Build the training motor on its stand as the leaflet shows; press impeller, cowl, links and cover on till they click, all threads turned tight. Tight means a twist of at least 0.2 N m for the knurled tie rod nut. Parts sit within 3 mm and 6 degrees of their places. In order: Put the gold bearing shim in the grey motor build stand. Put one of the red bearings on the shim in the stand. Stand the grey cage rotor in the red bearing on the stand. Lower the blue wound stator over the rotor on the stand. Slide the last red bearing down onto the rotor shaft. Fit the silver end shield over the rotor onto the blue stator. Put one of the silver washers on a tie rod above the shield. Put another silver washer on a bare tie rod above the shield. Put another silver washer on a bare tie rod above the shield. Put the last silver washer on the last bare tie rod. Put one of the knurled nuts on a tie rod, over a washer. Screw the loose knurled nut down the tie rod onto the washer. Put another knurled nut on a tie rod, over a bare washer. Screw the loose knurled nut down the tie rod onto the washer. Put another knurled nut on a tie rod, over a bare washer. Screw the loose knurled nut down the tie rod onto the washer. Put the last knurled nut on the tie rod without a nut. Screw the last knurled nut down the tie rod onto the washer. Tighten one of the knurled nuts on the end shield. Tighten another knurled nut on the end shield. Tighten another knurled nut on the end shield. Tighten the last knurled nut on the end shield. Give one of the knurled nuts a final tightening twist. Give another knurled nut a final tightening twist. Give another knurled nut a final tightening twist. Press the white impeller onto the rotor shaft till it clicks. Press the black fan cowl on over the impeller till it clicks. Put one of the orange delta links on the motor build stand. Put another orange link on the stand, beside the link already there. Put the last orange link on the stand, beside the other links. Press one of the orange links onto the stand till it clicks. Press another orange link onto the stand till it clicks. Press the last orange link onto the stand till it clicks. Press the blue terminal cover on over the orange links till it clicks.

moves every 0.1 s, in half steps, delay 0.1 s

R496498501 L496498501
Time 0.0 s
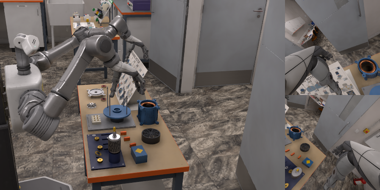C525 R488637547500600500593500538104t509490633i525612635m507613635r489613631e415647499 L497654700500600500407500462104t509510633i525388635m506387635r489387631e413636749

R496496501 L496496501
R498490502e502490500 L498490502e503494496
R498480502e502480500 L498482502e503484496
R496472501e500472500 L496472501e502476498
R496466501e500466500 L496466501e502468498
R496458501e502458500 L498458502e503462496
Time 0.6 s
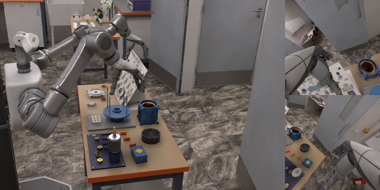C525 R488633547500600500593500538104t509490633i525612635m507613635r489613631e415644499 L497651700500600500407500462104t509510633i525388635m506387635r489387631e413633748

R496450501e504454503 L498452502e503458494
R498446502e505452505 L496448501e503456494
R498448502e503452505 L496450499e503456494
R496456501e502456502 L496454499e503460496
R496458501e502458500 L498458502e503462496
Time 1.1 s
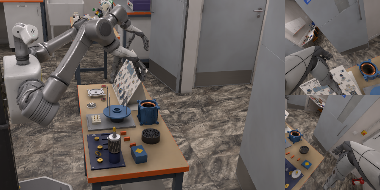C525 R488621547500600500593500538104t509490633i525612635m507613635r489613631e415632500 L497638700500600500407500462104t509510633i525388635m506387635r489387631e413621748

R498456502e502458500 L498458502e502462498
R498456502e502456500 L498456502e502460498
R495454503e500454500 L496454501e502458498
R496452501e500454500 L496454501e502458498
R496452501e502454502 L496454501e502456498
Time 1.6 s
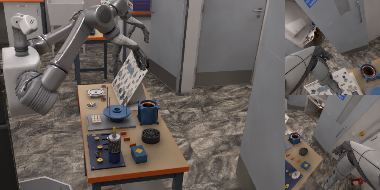C525 R488609547500600500593500538104t509490633i525612635m507613635r489613631e415620500 L498627699500600500407500462104t509510633i525388635m506387635r489387631e413610748

R496456501e500456500 L496456501e502458498
R498456502e500456500 L496456501e502458498
R498452502e502454502 L498454502e503458496
R496454501e502456502 L498456502e503460496
R496460501e500460500 L496458501e503462496
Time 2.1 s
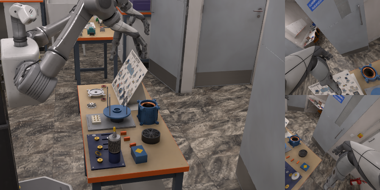C525 R488597547500600500593500538104t509490633i525612635m507613635r489613631e415608500 L498615700500600500407500462104t509510633i525388635m506387635r489387631e413598748

R496458501e502458500 L496456501e503462496
R496456501e502458500 L496458501e502460498
R495456503e500456500 L496458501e502460498
R495456503e500456500 L496458501e503460496
R498456502e502456502 L496456501e503460496
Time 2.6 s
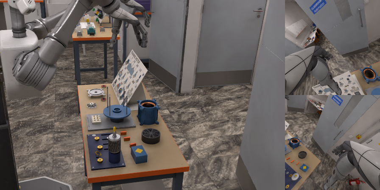C525 R488586547500600500593500538104t509490633i525612635m507613635r489613631e415597500 L497604699500600500407500462104t509510633i525388635m506387635r489387631e413587748

R498458502e502458502 L498458502e503462496
R496460501e502460500 L498460502e503464496
R496458501e502460500 L496458501e505462497
R496456501e502456500 L496456501e502460498
R496454501e500454502 L496456501e503458496
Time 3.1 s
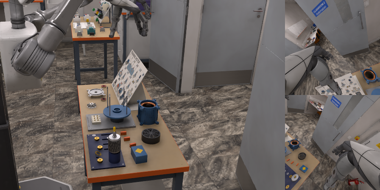C525 R488575547500600500593500538104t509490633i525612635m507613635r489613631e415586500 L498593699500600500407500462104t509510633i525388635m506387635r489387631e413576748

R496456501e502456502 L496458501e503460496
R495460503e502460500 L496460501e504464499
R495464503e498462498 L498466502e504464501
R496474501e496468497 L498474502e504472501
R496482501e498480500 L495482503e502484498
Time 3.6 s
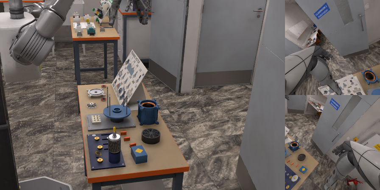C525 R488564547500600500593500538104t509490633i525612635m507613635r489613631e415575500 L498582699500600500407500462104t509510633i525388635m506387635r489387631e413565748

Le503494496
hold
hold
B499499500
R496496501 B497494498
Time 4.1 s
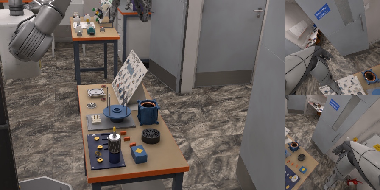C525 R488563547500600500593500538104t509490633i525612635m507613635r489613631e414573499 L498580700500600500407500462104t509510633i525388635m506387635r489387631e413562749

B493486496
B488478494
B483471493
B479464491
B476457489
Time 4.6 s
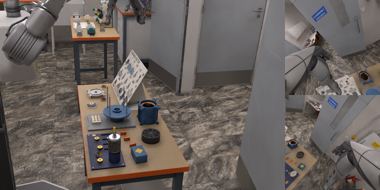C525 R485562533500600500593500536104t509490633i525612635m507613635r489613631e411573488 L497580685500600500407500464104t509510633i525388635m506387635r489387631e414562737

B473451487
L498498498 B470448486
B468445485
B467442484
B467441484
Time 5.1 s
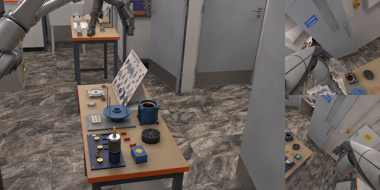C525 R475563493500600500595500531104t509490633i525612635m507613635r489613631e399573455 L495580645500600500405500469104t509510633i525388635m506387635r489387631e414562704

B466441484
B467442484
B469444485
B471448486
B473453487
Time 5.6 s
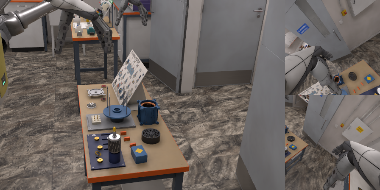C525 R461563450500600500597500525104t509490633i525612635m507613635r489613631e384573416 L490580600500600500403500475104t509510633i525388635m506387635r489387631e413562664

B476458489
B480465491
B484471492
B488478494
B492487497
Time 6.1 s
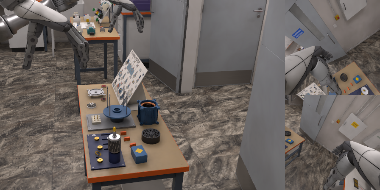C525 R451562423500600500598500522104t509490633i525612635m507613635r489613631e372573391 L486580572500600500402500478104t509510633i525388635m506387635r489387631e411562637

B497495499
hold
hold
hold
hold
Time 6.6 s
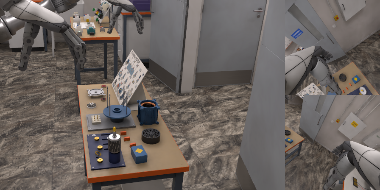C525 R451562422500600500598500521104t509490633i525612635m507613635r489613631e370573387 L486580571500600500402500479104t509510633i525388635m506387635r489387631e410562633

hold
E507500
L496498506 E525501
R498496510 L498500510 E544502
E549502
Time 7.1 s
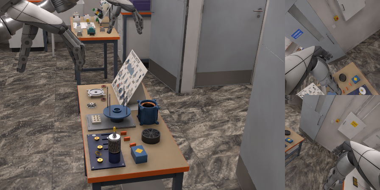C525 R450563421500600500598500521104t509490633i525612635m507613635r489613631e370573386 L485580569500600500402500479104t509510633i525388635m506387635r489387631e410562632

E536502
hold
hold
hold
hold
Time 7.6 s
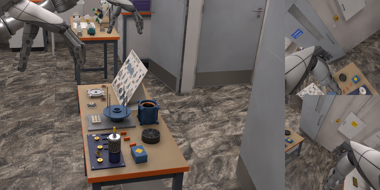C525 R451563421500600500598500521104t509490633i525612635m507613635r489613631e370573386 L485580570500600500402500479104t509510633i525388635m506387635r489387631e410562632

hold
hold
hold
hold
hold
hold
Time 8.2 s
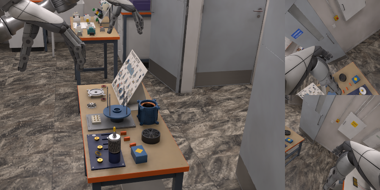C525 R451562421500600500598500521104t509490633i525612635m507613635r489613631e370573386 L485580570500600500402500479104t509510633i525388635m506387635r489387631e410562632

hold
R493496505
hold
hold
hold
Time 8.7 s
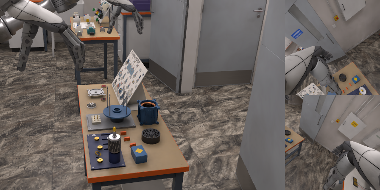C525 R450562421500600500598500521104t509490633i525612635m507613635r489613631e370573386 L485580570500600500402500479104t509510633i525388635m506387635r489387631e410562632

hold
R496502499
R498512491498500500500
R498524481496500501500
R498538471496500501500e494526490
R499554465493500503500e495540487
R502570462493498503500e497552485
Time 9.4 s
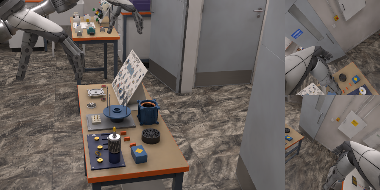C525 R450568417499600498598501521104t509490633i525612635m507613635r489613631e368577385 L485580570500600500402500479104t509510633i525388635m506387635r489387631e410562632

R506584464493494505500e497562485
R510600472493490505500e499568487
R514612485492486507500e504576491
R518624502492482507500e515586495
R526632522494478507500
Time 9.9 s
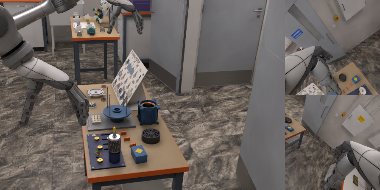C525 R453593408495599491596507528104t509490633i525612635m507613635r489613631e367595381 L485580570500600500402500479104t509510633i525388635m506387635r489387631e410563632

R535638538501476506500e537606508 Le505502495
R545642557509476504500e562636524
R559642585514474503500e570632538
R560636611514472503500e571616548
R555620641514470501500e581610563
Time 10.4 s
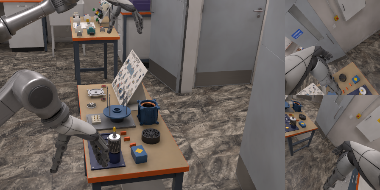C525 R465631420491599493587511549104t509490633i525612635m507613635r489613631e379624385 L485580570500600500402500479104t509510633i525388635m506387635r489387631e411563632

R549600662511466498500e584598574
R540580674509462496500e585582580
R529562678508462493500e582566583
R518544670506466491500e574552582
R507530657506468491500e565540578
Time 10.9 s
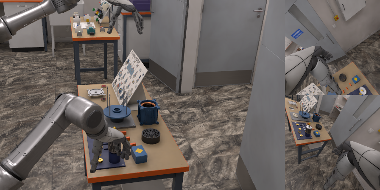C525 R478657464493600498566506575104t509490633i525612635m507613635r489613631e401647405 L486580570500600500402500479104t509510633i525388635m506387635r489387631e410563633

R499520635504472493500
R495510609504476493500
R491506580503482495500
R491504549503490497500
R495500521
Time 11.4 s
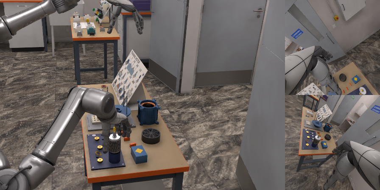C525 R479662498499600499545501589104t509490633i525612635m507613635r489613631e415654421 L486580570500600500402500479104t509510633i525388635m506387635r489387631e411562632

hold
R498498500500500500500
hold
hold
hold
hold
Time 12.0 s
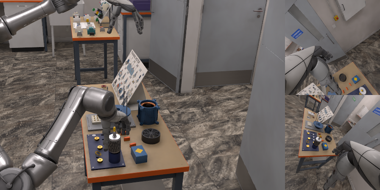C525 R479663500500600500543500590104t509490633i525612635m507613635r489613631e416654423 L485580570500600500402500479104t509510633i525388635m506387635r489387631e411563632

R498498500
hold
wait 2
Li499500500m500502500
Li497500500m499521498r499511501
Li494500500m498547484r499545493
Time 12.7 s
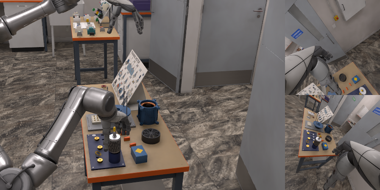C525 R479663500500600500544500590104t509490633i525612635m507613635r489613631e416654423 L485580570500600500402500479104t509510633i525388635m506388635r489387631e411563632

Li493500500m500557458r500563468
Lm501539455r501551444
Lm502516469r502522451
hold
Lm500501493r500500492
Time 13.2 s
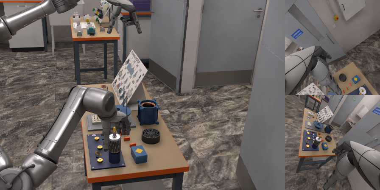C525 R479663500500600500544500590104t509490633i525612635m507613635r489613631e416654423 L485580570500600500402500479073t509510633i517389635m506452588r489457579e411562632

Lt500498501i499501500m500500495
L493514503500498500500t501494501i500504501
L489538504500496502500t502491500i500506500
L482566506499494504500t502490500i500507499
R498498502 L478586507499492504500t501494499i500507499e503542523
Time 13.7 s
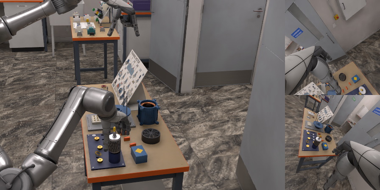C525 R479663500500600500544500590104t509490633i525612635m507613635r489613631e416654423 L485584570499600500403499477064t510504635i516395636m507453580r489457571e411565633

L476600509499490506500t501495499i500508499e503546523
L474604509499490506500t501493499i500509496
L474604509501492506500t502491496i500510493
L474604509501492506500t503490492i500509490
L476604507499490506500t502490490i500509492
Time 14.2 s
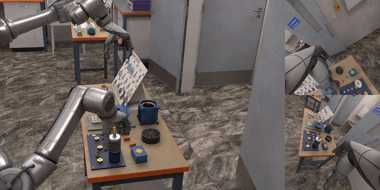C525 R479663500500600500544500590104t509490633i525612635m507613635r489613631e416654423 L479611572495600500405495469043t512491632i517411631m507453580r489457571e411577640

L474606509498490508500t502491493i500504496e503558513
L474606509498490508500t501492496i500504499e501558513
L474604509499490506500t500500499i500504500e499556512
L476604509499490506500t500502500
L476604509499490506500t500501500
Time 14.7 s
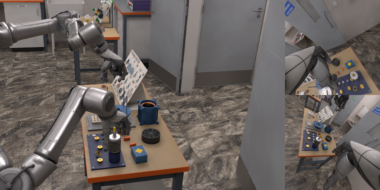C525 R479663500500600500544500590104t509490633i525612635m507613635r489613631e416654423 L472640573489599498409489461025t515479622i517421624m507453580r489457571e412593644

L476604507499492506500t500497500
L474606507499492504500t501496500
L474606509499490504500t500499500i500501500e493564503
L474604509497490505500t500497499i501504499m500500499r500500499e491560502
L474604509497490505500t500499500i500499500m500500499r501500500e490562500
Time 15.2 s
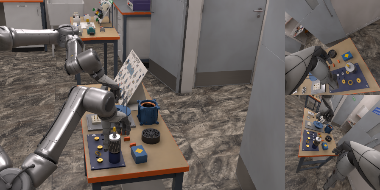C525 R479663500500600500544500590104t509490633i525612635m507613635r489613631e416654423 L466669575484599496413484453024t515478622i517423624m507453580r489457571e411610645

L474606509497490505500i500498500m500499500
L476604509499490506500m500500501r500500501
L476604509499490504500
L476604509497492503500e483562492
L474604507497492503500e484558490
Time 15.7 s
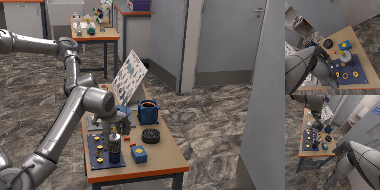C525 R479663500500600500544500590104t509490633i525612635m507613635r489613631e416654423 L460698577479597492419478445023t515477622i517422623m507453581r489457572e407628645

L476600507497492503500e482558488
L480596508497492503500e482556488
L485580505498494502500e485548486
L491560502e491536486
L496536501
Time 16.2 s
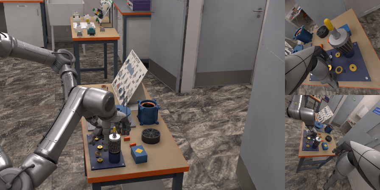C525 R479663500500600500544500590104t509490633i525612635m507613635r489613631e416654423 L455724578476596488424474441023t515477622i517422623m507453581r489457572e402642642

L498514502
L498500502
hold
hold
L498498502
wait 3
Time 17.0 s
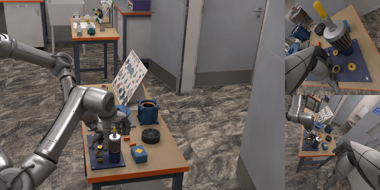C525 R479663500500600500544500590104t509490633i525612635m507613635r489613631e416654423 L454729578476596488424474441023t515477622i517422623m507453581r489457572e401645641

hold
hold
L495496503
hold
L498498502
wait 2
Le487526495
L498498500e461564491
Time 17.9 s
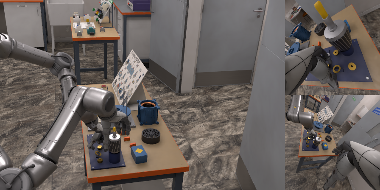C525 R479663500500600500544500590104t509490633i525612635m507613635r489613631e416654423 L454729578476596488424474441023t515477622i517422623m507453581r489457572e401645642

Le445590482
Le441596471
Le439594460
Le442588448
Le444582439
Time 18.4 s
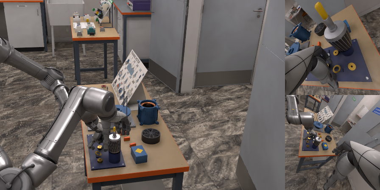C525 R479663500500600500544500590104t509490633i525612635m507613635r489613631e416654423 L454728578476596488424473441023t515477622i517422623m507453581r489457572e387666637

Le446576429
Le448568419
Le459552426
L496500501
Le496508483
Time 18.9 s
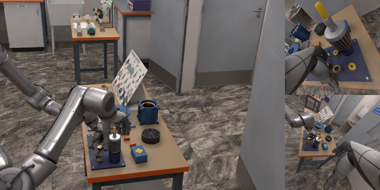C525 R479663500500600500544500590104t509490633i525612635m507613635r489613631e416654423 L454728578476596487424473441023t515477622i517422623m507453581r489457572e373685619

hold
hold
hold
hold
hold
hold
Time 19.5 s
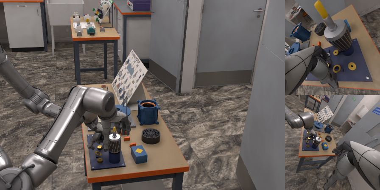C525 R479663500500600500544500590104t509490633i525612635m507613635r489613631e416654423 L454729578476596488424474440023t515477622i517422623m507453581r489457572e372686617

L500512500502500500500
L502526498504500501500
L503528497504500501500
L500524498
L498514502
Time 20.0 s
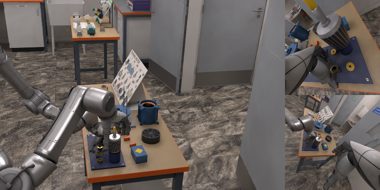C525 R479663500500600500544500590104t509490633i525612635m507613635r489613631e416654423 L455734578475596490424475440023t515477622i517422623m507453581r489457572e372686615

hold
hold
Lt501498500i500501500
Lt501495500i500504501
Lt501495500i500504500
Lt501495500i501505500
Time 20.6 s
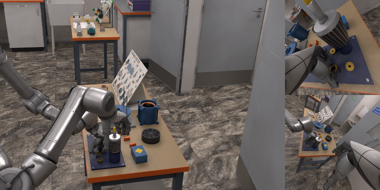C525 R479663500500600500544500590104t509490633i525612635m507613635r489613631e416654423 L455735578476597491424475440020t516475622i517424623m507453581r489457572e372686615

Lt501495500i501505500
Lt501495500i501505500
Lt500499499i500501499
Lt500496499i500504498m500500497r500500498
Li500505498r500500497
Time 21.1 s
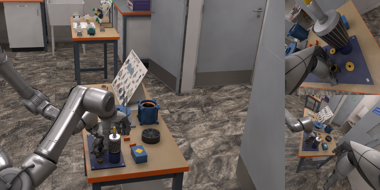C525 R479663500500600500544500590104t509490633i525612635m507613635r489613631e416654423 L455735578476597490424475440013t516470622i518428624m507453581r489457572e372686615

Lt500495499m500500496r500500497
Lt500496499i501506498m500500497r500500497
Lt500496499m500500497r500500497
Lt500496499m500500497r500500497
Lt500496499m500500497r500500497
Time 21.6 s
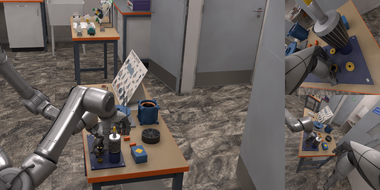C525 R479663500500600500544500590104t509490633i525612635m507613635r489613631e416654423 L455735578476597490424475440012t516469622i518428624m507453575r489457567e372686615

L498492502
L498482502t500496499m500500497r500499498
L498470502
L498460500500504498500t500497500i501504499m500499499r500498499
L498450500501514496500t500498500i501503499m500499501r500499500
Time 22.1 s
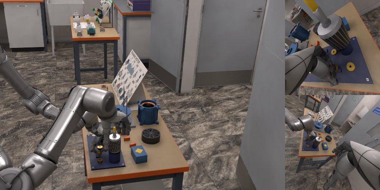C525 R479663500500600500544500590104t509490633i525612635m507613635r489613631e416654423 L455732578476597490424475440012t516469622i518428624m507453571r489456563e372686615

L498444502501524496500m500500502r500500501
L498444502501530496500t500497499i500503499e513482536
L498444500501534494500t500497499r500500502e514480540
L498444500499534494500e510480537
L496444499499534494500t500497499m500500501e509480535
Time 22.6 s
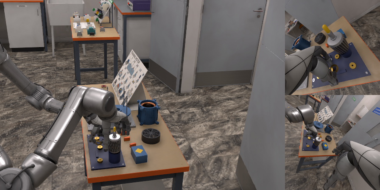C525 R479663500500600500544500590104t509490633i525612635m507613635r489613631e416654423 L455718578479598497412479458013t516469622i518429624m507453572r489455564e375683623

L497444497497534493500t500497499e509478535
L495446493497534493500t500496499i501504499r500500499
L496448491497534495500t500496499m500500499
L496448489497534495500t500496499i501505498m500500498r500500498
L496448483497534493500t500495499
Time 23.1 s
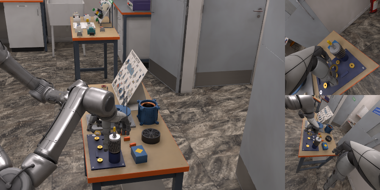C525 R479663500500600500544500590104t509490633i525612635m507613635r489613631e416654423 L454703577484599502402485488013t516469622i518429624m507453573r489455564e376678631

L494450478497532493500t500495499m500499498r500499498
L495452476495534495500t500495499
L495452474495534495500t500495498
L495452476495534497500
L495452474495534497500
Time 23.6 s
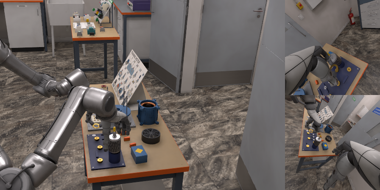C525 R479663500500600500544500590104t509490633i525612635m507613635r489613631e416654423 L454690570491600503403490520013t516469622i518429624m507452570r489454562e381672636

L495454474495532497500
L495456476493530494500
L496464483495524497500
L496474489496516499500
L497486495498508500500
